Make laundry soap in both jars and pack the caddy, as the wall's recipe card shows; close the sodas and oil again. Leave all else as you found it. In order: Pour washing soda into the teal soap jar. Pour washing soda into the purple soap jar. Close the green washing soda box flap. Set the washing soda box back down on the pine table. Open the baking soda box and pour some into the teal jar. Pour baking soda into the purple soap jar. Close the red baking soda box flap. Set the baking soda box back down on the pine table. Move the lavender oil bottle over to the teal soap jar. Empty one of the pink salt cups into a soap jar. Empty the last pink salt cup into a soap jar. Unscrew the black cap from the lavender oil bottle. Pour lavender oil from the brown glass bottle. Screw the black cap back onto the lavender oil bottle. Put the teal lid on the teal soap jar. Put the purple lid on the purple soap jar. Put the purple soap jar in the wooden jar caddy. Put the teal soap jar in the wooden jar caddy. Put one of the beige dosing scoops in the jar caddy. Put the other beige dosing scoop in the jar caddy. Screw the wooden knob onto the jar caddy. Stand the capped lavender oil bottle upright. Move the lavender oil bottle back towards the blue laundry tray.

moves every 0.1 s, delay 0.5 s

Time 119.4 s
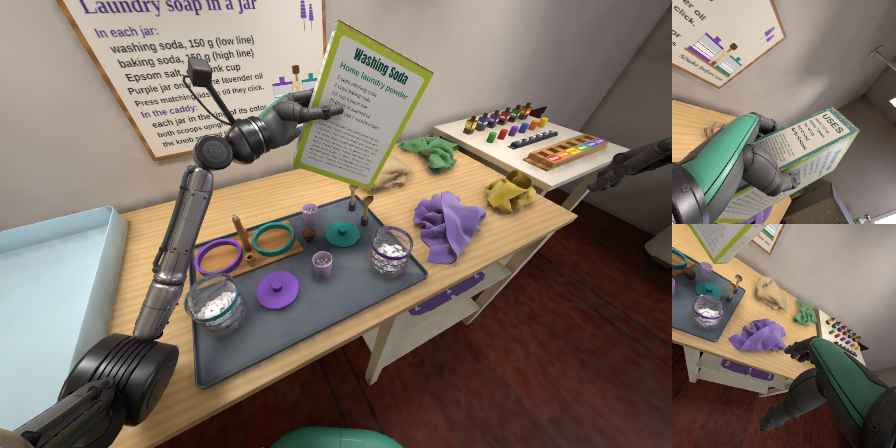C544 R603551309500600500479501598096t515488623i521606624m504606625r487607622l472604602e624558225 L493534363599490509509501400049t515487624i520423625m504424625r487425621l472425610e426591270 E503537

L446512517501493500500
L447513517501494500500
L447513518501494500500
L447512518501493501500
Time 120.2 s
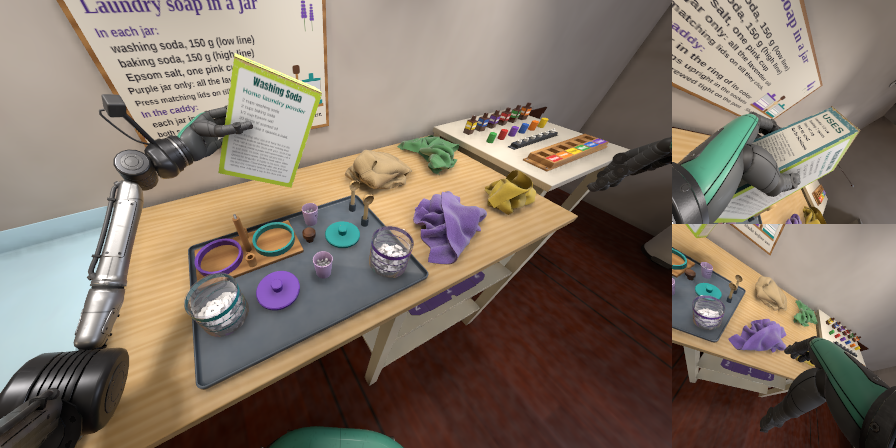C544 R603551309500600500479501598096t515488623i521606624m504606625r487607622l472604602e624558225 L446546380596492526527505404049t515487624i520423625m504424625r487425621l472425610e414588267 E503537

L452511515501494500500
L464508512501495500500
L477505507500496500500t503468493r501501501l501500500
L490501503500498500500
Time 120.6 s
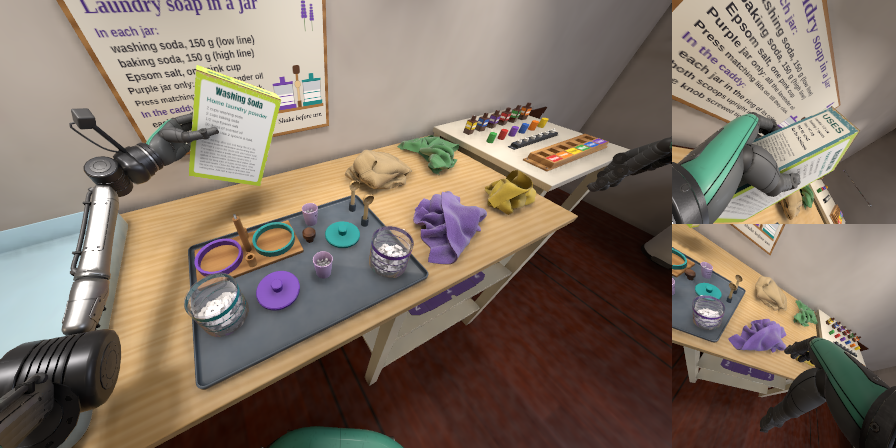C544 R603551309500600500479501598096t515488623i521606624m504606625r487607622l472604602e624558225 L423553388593493535536507407049t515487624i520423625m504424625r487425621l472425610e412584271 E503537

hold
Lr500503500l500499500
hold
L500500499
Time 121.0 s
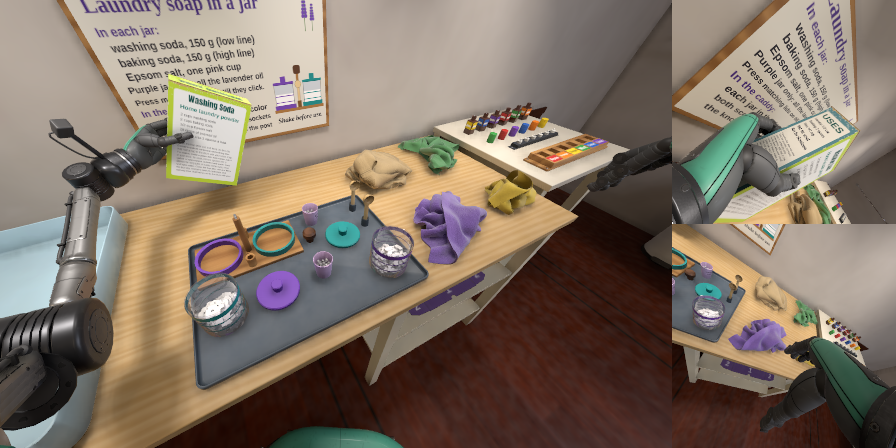C544 R603551309500600499479501598096t515488623i521606624m504606625r487607622l472604602e624558225 L407557394591493541542509410049t515487624i520423625m504424625r487425621l472425610e410576277 E503537

L501506500
L501513500
L502522500501500499500
L502528500
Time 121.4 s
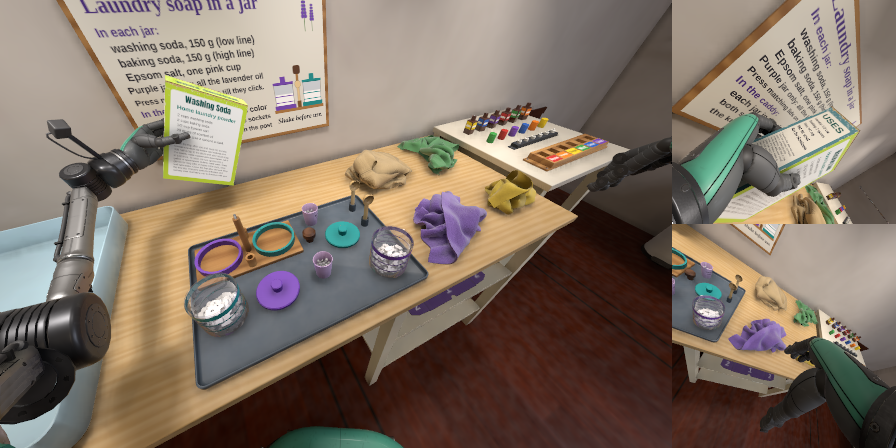C544 R603551309500600499479501598096t515488623i521606624m504606625r487607622l472604602e624558225 L406557394591493542542509410049t515487624i520423625m504424625r487425622l473424610e410576277 E503537

L503531500501500500500
L503528500
L502523499
L500516499
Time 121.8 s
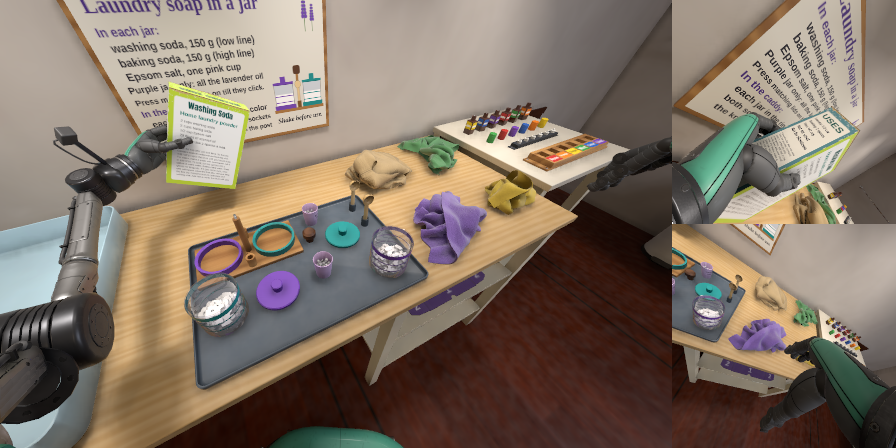C544 R603551309500600499479501598096t515488623i521606624m504606625r487607622l472604602e624558225 L406563394591493542542509410049t515487624i520423625m504424625r487425622l473424610e411577277 E503537

L500510499
L499507499500500501500
L496505497499499502500
L494502495499499503500t504467493m500506499r500503499l500499500
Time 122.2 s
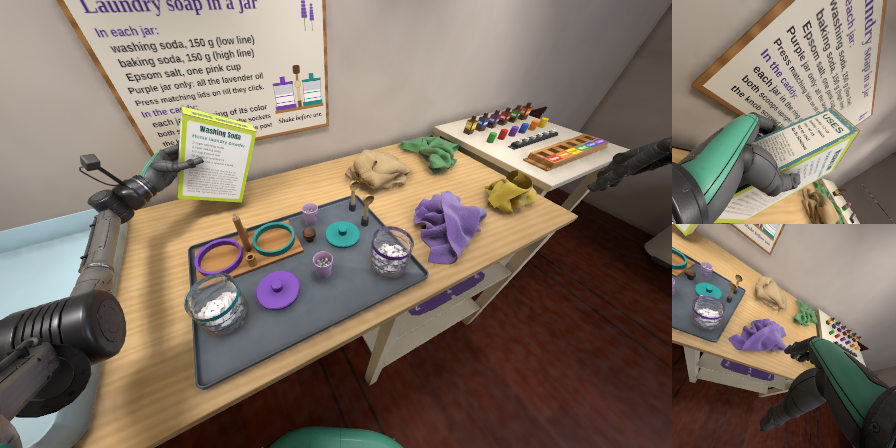C544 R603551309500600499479501598096t515488623i521606624m504606625r487607622l472604602e624558225 L408576395591493542542510410049t515487624i520423625m504424625r487425622l473424610e413577279 E503537

L493502495498499504500
L492503495498499504500
L492504495498499505500
L492504496498499505500
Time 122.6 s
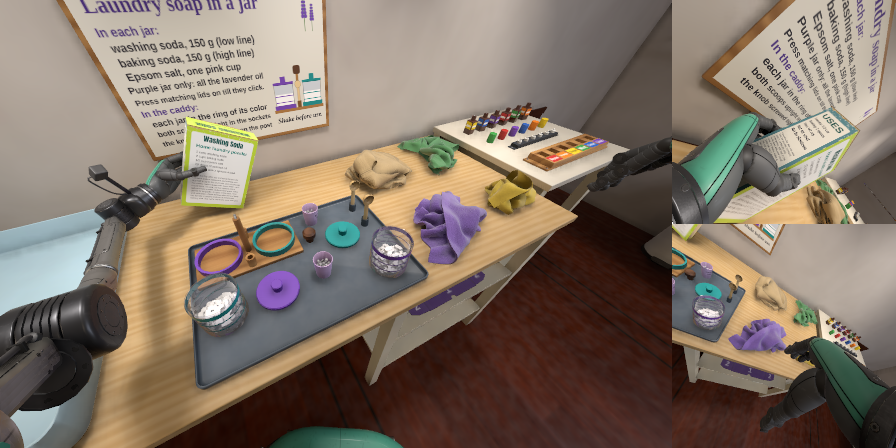C544 R603551309500600499479501598096t515488623i521606624m504606625r487607622l472604602e624558225 L407580394590495542543510410049t515487624i520423625m504424625r487425622l473424610e413576279 E503537

L493504496498499504500
L493505496498499504500
L493505496498499505500t501469493m500508498
L493505496497499505500
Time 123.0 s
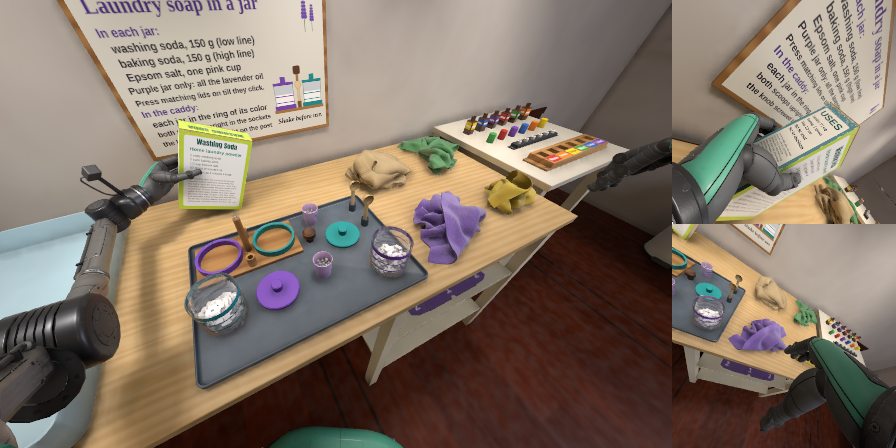C544 R603551309500600500479501598096t515488623i521606624m504606625r487607622l472604602e624558225 L403581392590502544543511410049t516486625i521422625m504423626r487425622l473423610e411577277 E503537

L493506496497498505500
L494506496498499505500
L494506497498499504500
L494506497497499504500
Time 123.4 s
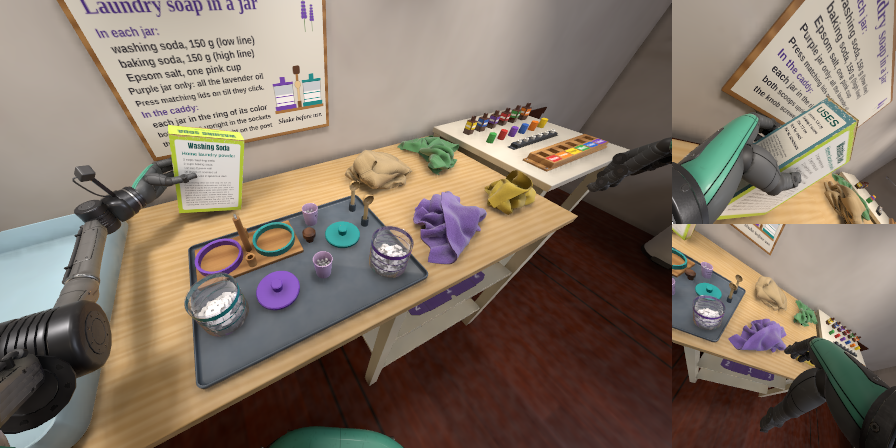C544 R603551309500600500479501598096t515488623i521606624m504606625r487607622l472604602e624558225 L400583391589509545544511411049t517486625i521422625m504423626r487425622l473423610e409578275 E503537

L495506497497499505500
L495507497497499505500t499469493
L495507497497499505500
L495507498498499505500
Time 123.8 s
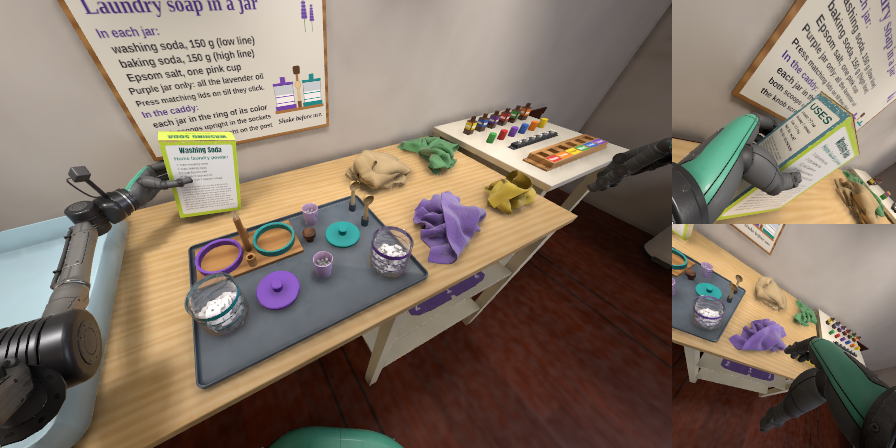C544 R603551309500600500479500598096t515488623i521606624m504606625r487607622l472604602e624558225 L397586389587515547545512412049t517486625i521422625m504423626r487425622l473423610e407579273 E503537

L497506499498499503500
L499505499499499502500
hold
Lt498469493
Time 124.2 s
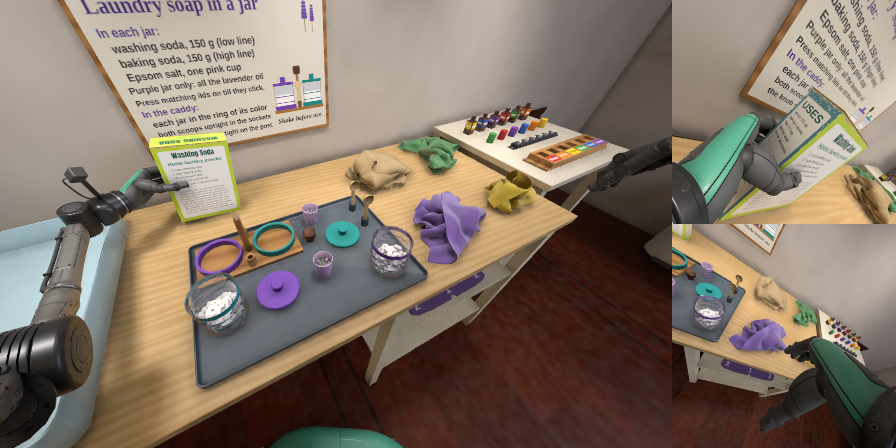C544 R603551309500600500479500598096t515488623i521606624m504606625r487607622l472604602e624558225 L394588387585523547546511412049t517486625i521422625m504423626r487425622l473423610e406579271 E503537

hold
hold
L500500500500500500500t497469493r501504499
hold
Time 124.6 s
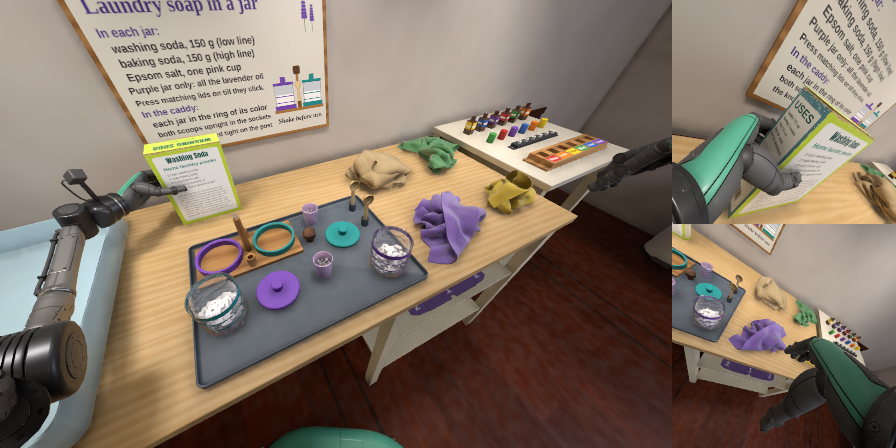C544 R603551309500600500479500598096t515488623i521606624m504606625r487607622l472604602e624558225 L392590387584526548547511412049t517486625i521422625m504423626r487425622l473423610e405580270 E503537

hold
hold
hold
L500499500500500500500
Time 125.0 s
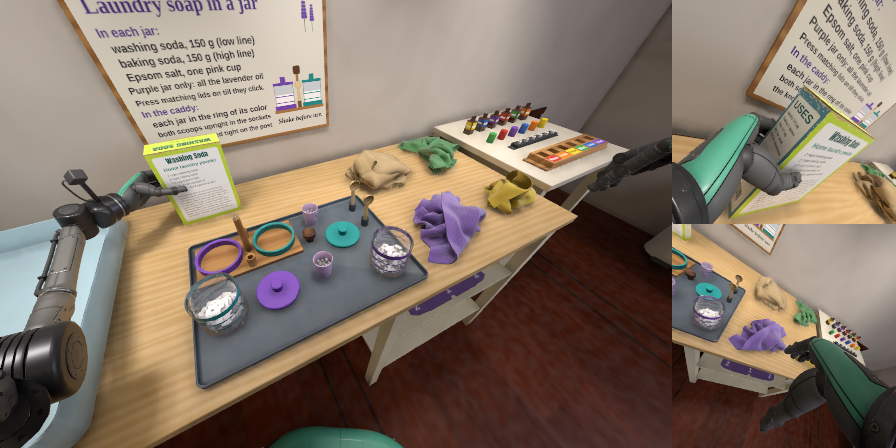C544 R603551309500600500479501598096t515488623i521606624m504606625r487607622l472604602e624558225 L392590387584526548547511412049t517486625i521422625m504423626r487425622l473423610e405580270 E503537

hold
hold
Lt497469493r500503499
L500500500t497479496i500512498m501505498r500502500
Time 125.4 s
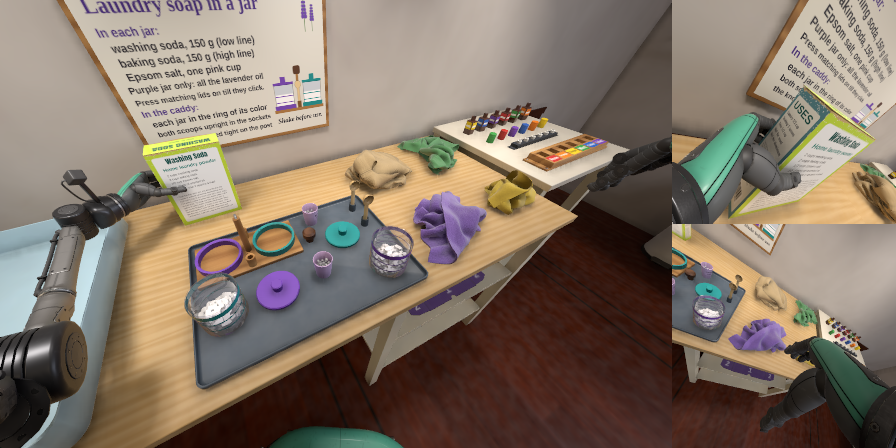C544 R603551309500600500479501598096t515488623i521606624m504606625r487607622l472604602e624558225 L392590386584526548547511412049t516486625i521422625m503423626r487424622l473423610e405580269 E503537

Lt499495500i500503500m500501500r500501500
Lt501501500i500499500m500499500r500499500l500499500
Lt501501500i500499500m500499500r500499500l500498500
Lt500501500i500498500m500498500r500498500l500497500
